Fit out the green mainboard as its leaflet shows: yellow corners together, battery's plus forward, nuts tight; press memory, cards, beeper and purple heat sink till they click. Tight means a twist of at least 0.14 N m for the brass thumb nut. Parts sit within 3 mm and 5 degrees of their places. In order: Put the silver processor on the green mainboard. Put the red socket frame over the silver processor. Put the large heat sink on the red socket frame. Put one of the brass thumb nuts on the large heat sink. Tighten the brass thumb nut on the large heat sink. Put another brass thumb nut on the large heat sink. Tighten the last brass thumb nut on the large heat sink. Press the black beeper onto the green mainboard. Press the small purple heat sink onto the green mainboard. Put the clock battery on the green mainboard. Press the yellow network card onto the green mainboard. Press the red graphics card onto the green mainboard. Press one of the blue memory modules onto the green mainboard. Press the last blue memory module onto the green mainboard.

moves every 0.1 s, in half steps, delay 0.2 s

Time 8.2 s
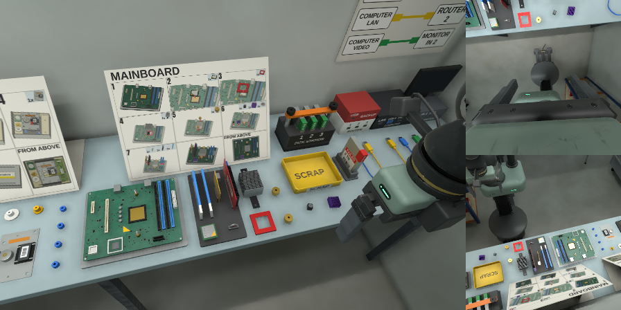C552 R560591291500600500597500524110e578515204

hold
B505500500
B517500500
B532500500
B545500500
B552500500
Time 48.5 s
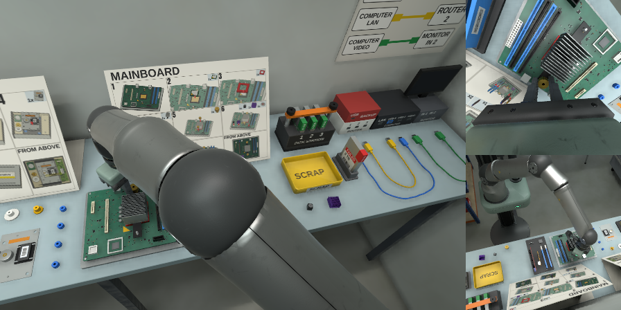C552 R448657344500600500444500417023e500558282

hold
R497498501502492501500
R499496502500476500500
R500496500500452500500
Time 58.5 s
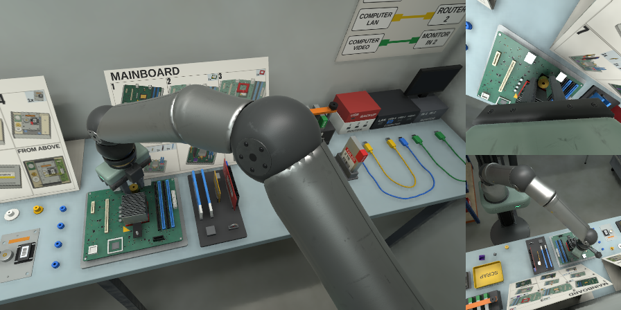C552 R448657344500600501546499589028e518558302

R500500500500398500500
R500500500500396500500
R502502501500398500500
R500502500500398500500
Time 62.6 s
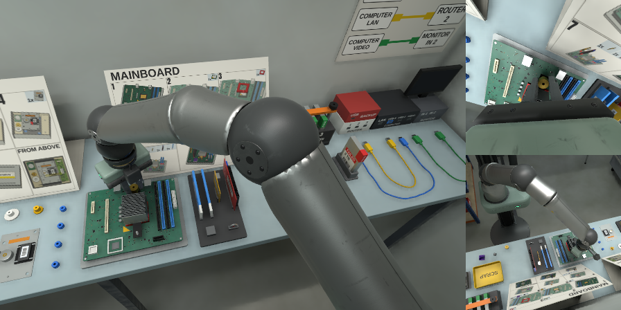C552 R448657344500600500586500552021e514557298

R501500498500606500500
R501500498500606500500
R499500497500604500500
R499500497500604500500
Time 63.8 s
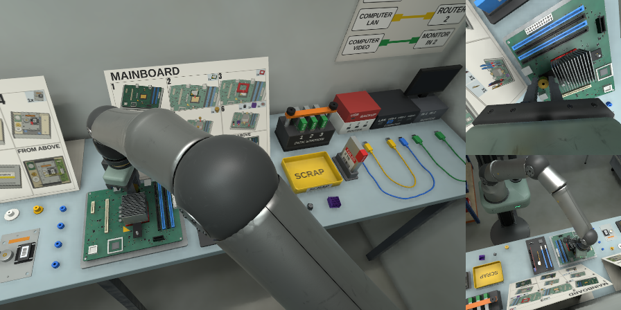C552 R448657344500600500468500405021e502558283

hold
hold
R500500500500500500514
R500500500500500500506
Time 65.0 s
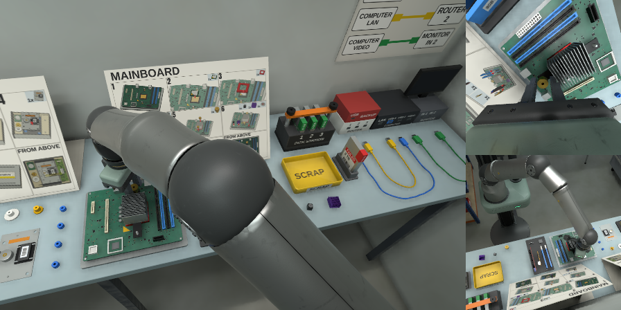C552 R448657344500600500488500401027e503557285

R500498500500396500500
R500498500500398500500
R500500500500398500500
R500500500500398500500
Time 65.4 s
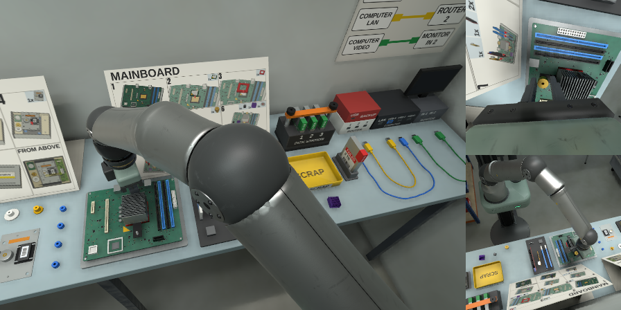C552 R448657344500600500563500422027e507556290

R500500500500398500500
R500500500500398500500
R500502500498398499500
R502500501498396499500
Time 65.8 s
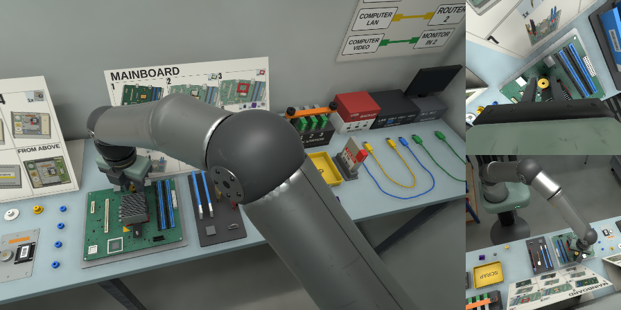C552 R448657344500600501599500490027e511556295

R500500500500398500500
R500500500500398500500
R500500500500398500500
R500500500500398500500e523508527
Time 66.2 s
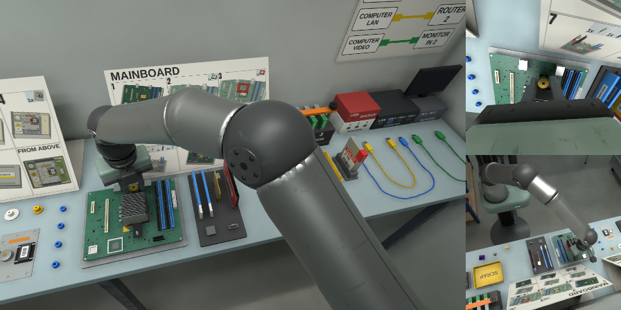C552 R448657344500600500577500564027e515557300

R501500498500398500500
R500500500500398500500
R500500500500398500500
R500500500500396500500
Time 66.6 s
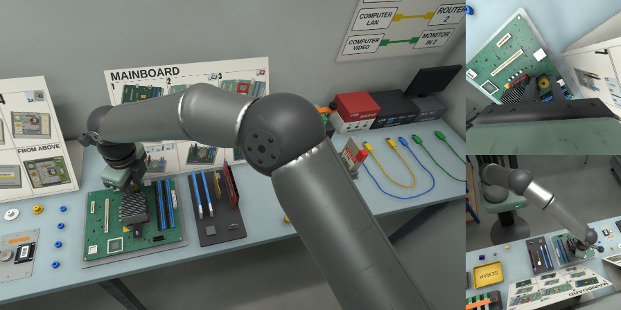C552 R448657344500600500508500600027e520559305

R500502500500396500500
R500500500500398500500
R500500500500398500500
R500500500500398500500
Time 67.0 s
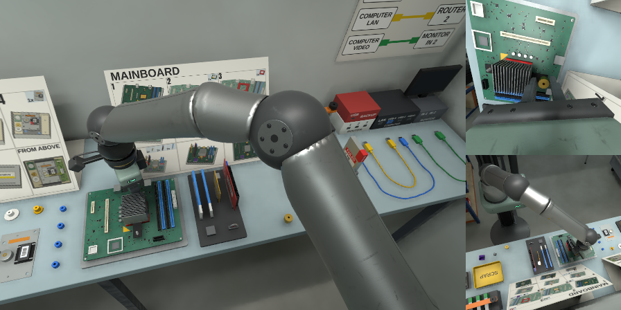C552 R448657344500600500434500575027e523562310

R500500500500398500500
R500500500500398500500
R501500503500398500500
R500500500500398500500e519522522
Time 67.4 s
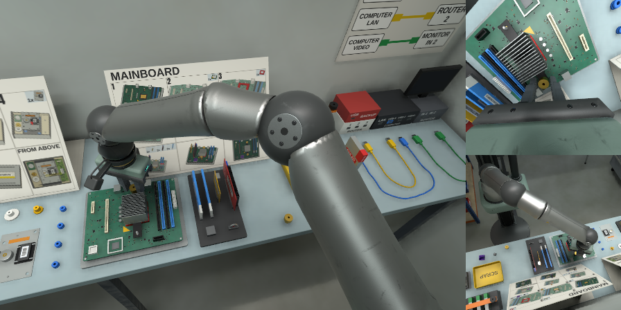C552 R448657344500600500400500506027e527565314

R500502500500398500500
R500500500500398500500
R500500500500420500500
R500500500500464500500
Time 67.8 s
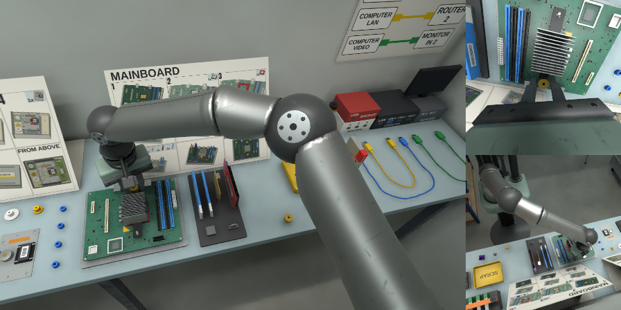C552 R448657344500600500426500433027e530570318

R500502500500492500500
hold
hold
R500500500499500502489
hold
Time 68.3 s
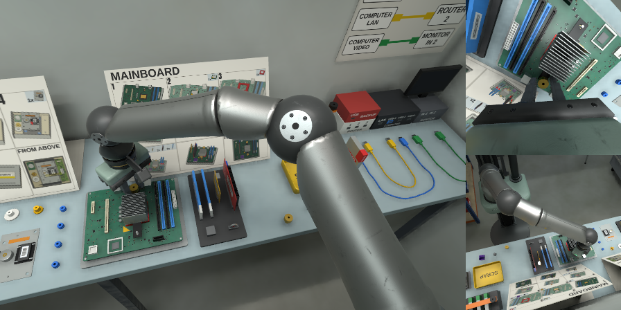C552 R448657344500600500438501421027e530571319

hold
hold
R500500500500508500500
R500500500500546500493
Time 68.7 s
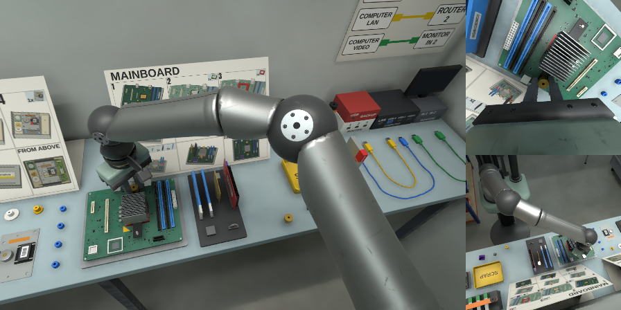C552 R448657344500600500438500421021e531571319

R500500500500586500504
R500500500500602500500
R500500500500604500500
R500500500500604500500
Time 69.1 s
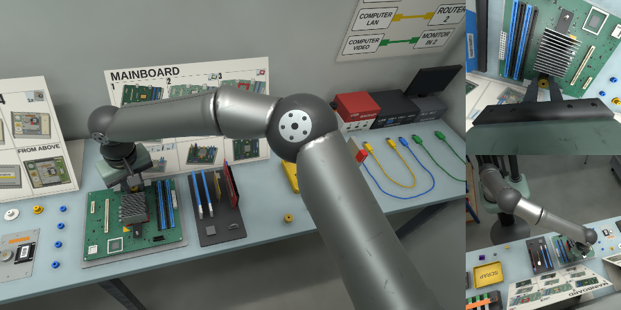C552 R448657344499600500410500456021e529567316

R500500500498606499500e487486484
R500500500498606499500
R500500500500604500500
R500500500501604498500
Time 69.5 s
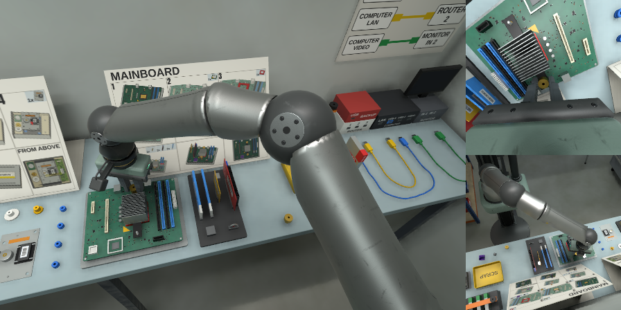C552 R448657344500600500406500535021e525564312

R500500500501606498500
R501500498500606500500
R501500498500604500500
R501500498500604500500
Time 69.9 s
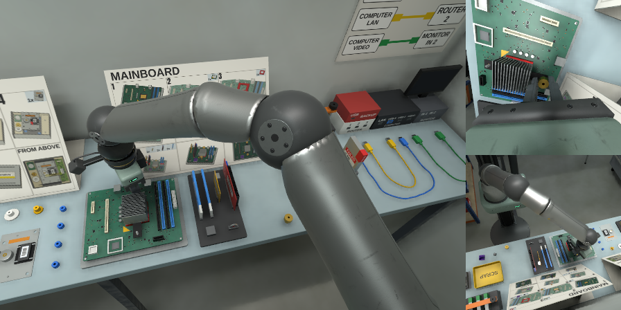C552 R448657344500600500461500592021e521560307

R501500498500606500500e487492484
R501500498500606500500
R501500498498604499500
R501500498498604499500
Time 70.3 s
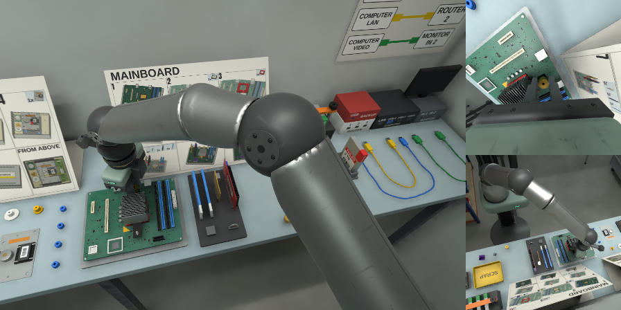C552 R448657344500600501541500591021e518558303

R501500498500606500500
R501500498500604500500
R500500500500604500500
R500500500500606500500
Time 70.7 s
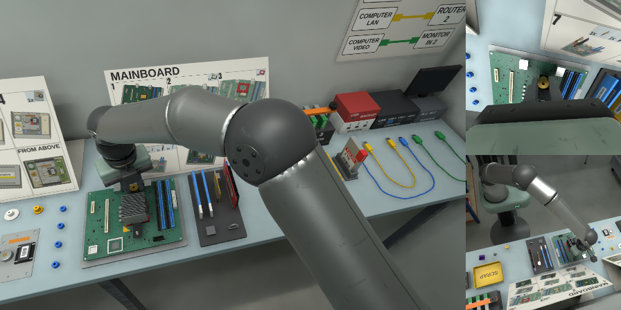C552 R448657344500600500594500533021e513557298

R500500500500604500500
R500500500500604500500
R500500500500606500500
R500500500500606500500
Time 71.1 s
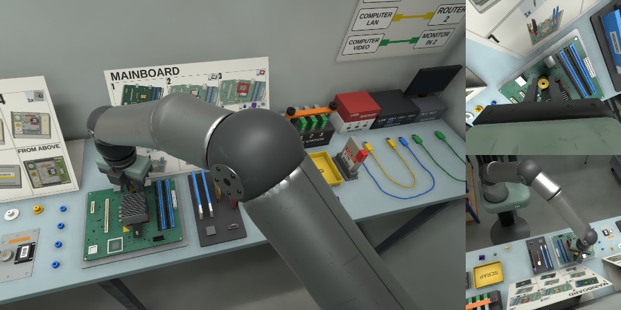C552 R448657344500600500589500454021e509556292

R501500498500604500500
R501500498500604500500
R501500498501606498500
R501500498501604498500
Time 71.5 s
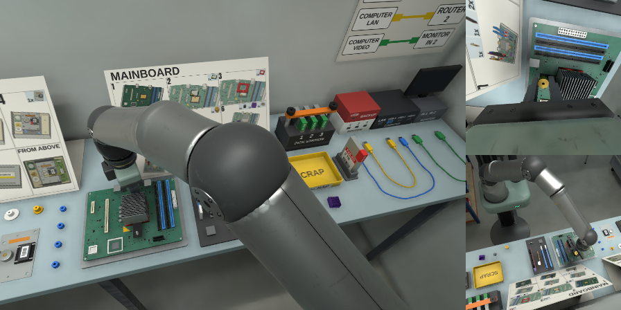C552 R448657344499600500528500404021e505557287

R501500498500598500500
R501500498500560500500
hold
hold
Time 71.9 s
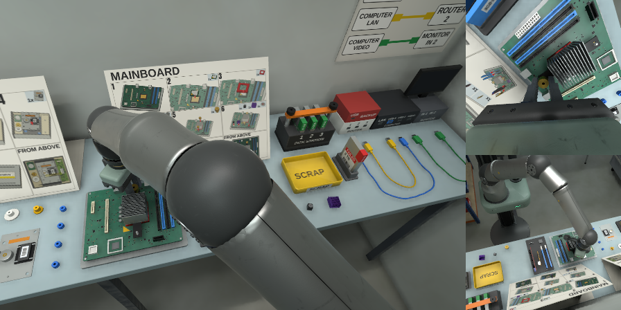C552 R448657344500600500455500411021e501558283

hold
R501500498500500500514
R501500498500500500507
hold
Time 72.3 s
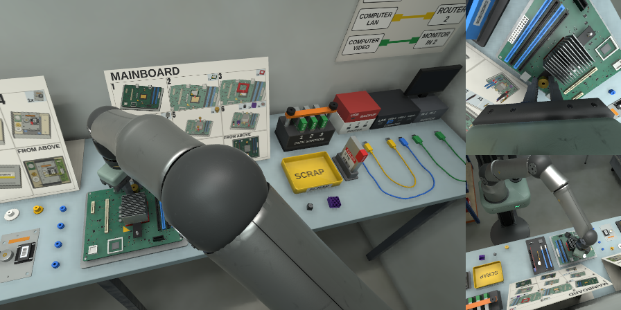C552 R448657344499600500452500412022e501558282

hold
R500500500498490499500
R500500500498476499500
R500502500500452500500
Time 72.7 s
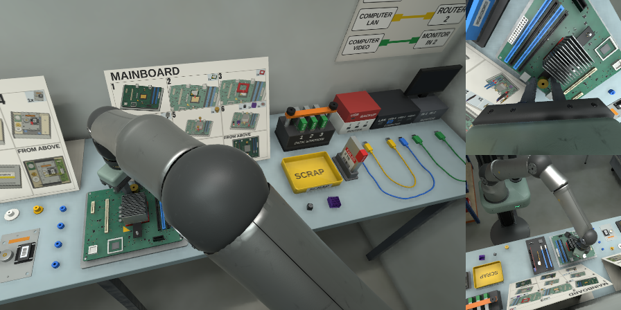C552 R448657344500600500455500411028e501558283

R500500500502420501500
R500500500500400500500
R500500500500396500500
R500500500500396500500e524496528
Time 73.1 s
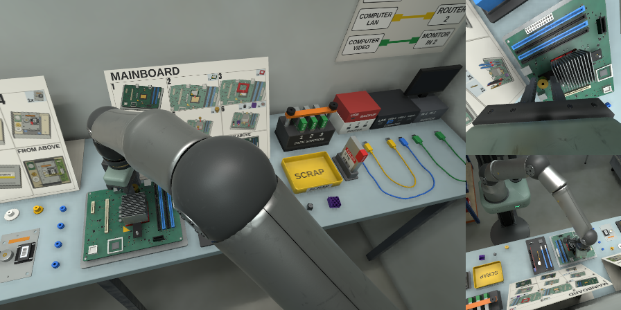C552 R448657344500600500509500400028e504557286

R502498501500396500500
R501498503500396500500
R500500500500396500500
R500500500500396500500
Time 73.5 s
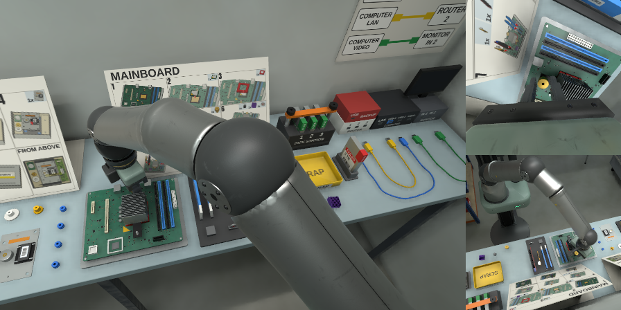C552 R448657344500600500578500437028e509556292

R500500500500396500500
R498500499500396500500
R500502500500396500500
R500500500500396500500
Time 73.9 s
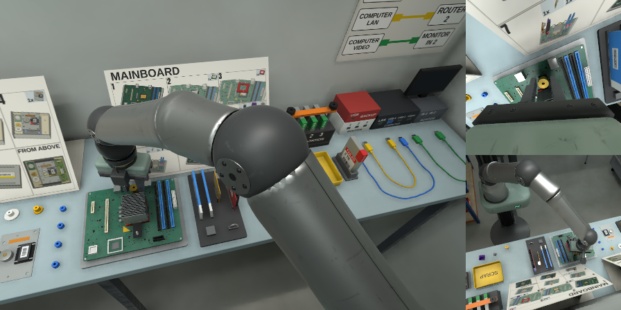C552 R448657344500600500599500513028e513556297

R500500500500396500500
R500500500500396500500
R500500500501394498500
R501500498501394498500
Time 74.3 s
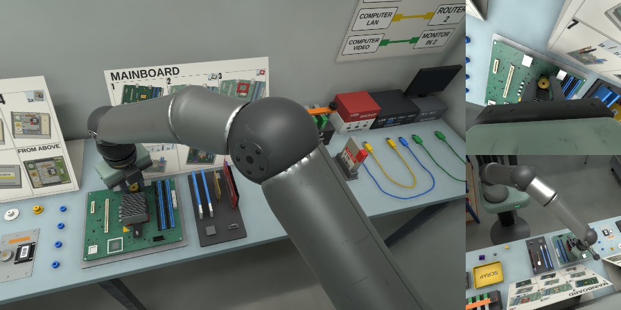C552 R448657344500600500559500581028e517558302

R500500500500396500500
R502500501500396500500e523514527
R500502500500396500500
R500502500500396500500
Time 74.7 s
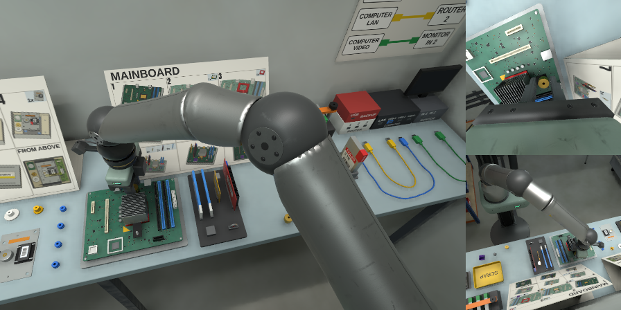C552 R448657344500600500481499598028e521560307

R500500500500396500500
R500500500500396500500
R500500500500396500500
R500500500500396500500
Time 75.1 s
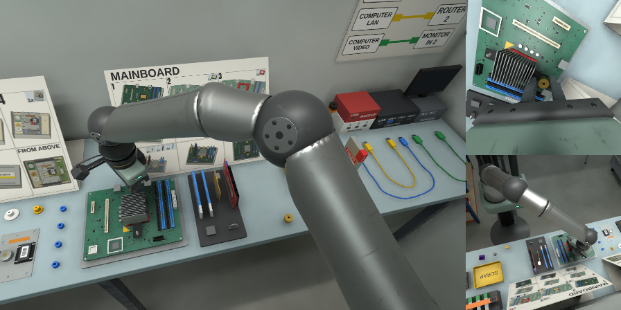C552 R448657344500600500416500554028e525563312

R500500500500396500500
R498500499500396500500
R500500500500396500500
R500500500500396500500e515522520
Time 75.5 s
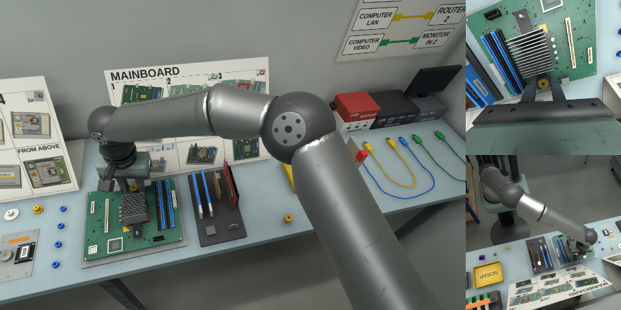C552 R448657344500600500403500477028e528567316

R502500501500396500500
R500502500500420500500
R500500500500462500500
hold
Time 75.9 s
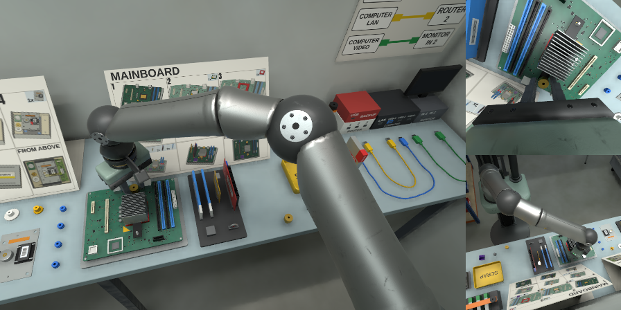C552 R448657344500600500443500418028e531571319

R500500500
R500500500500500500472
hold
R500500500
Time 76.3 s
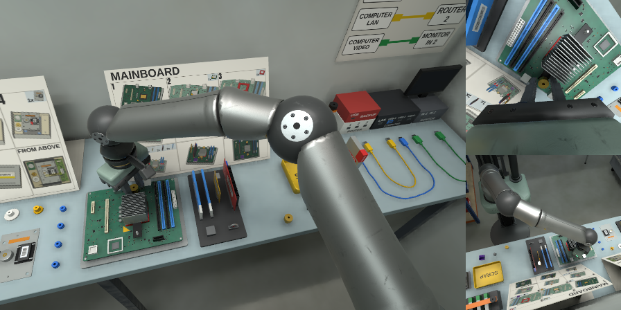C552 R448657344500600500447500415021e531571320

hold
R500500500500508500500
R500500500500544500500
R500500500500582500500
R500500500500598500500
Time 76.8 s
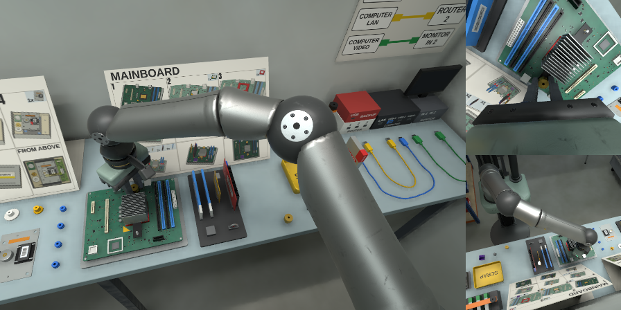C552 R448657344500600500441500419020e530571319

R500500500500602500500e490484486
R500500500500602500500
R500500500500602500500
R500500500500602500500
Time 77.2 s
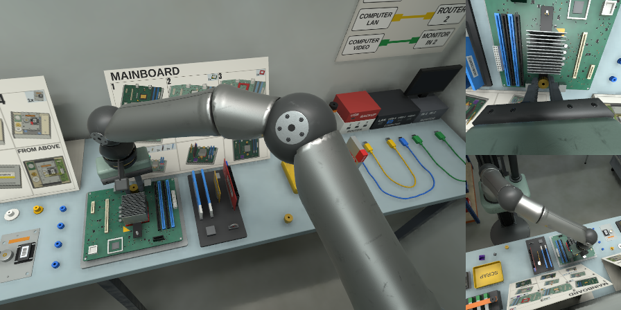C552 R448657344500600500402500482020e528567315

R500500500500600500500
R500500500500600500500
R500500500500602500500
R502500501501602498500
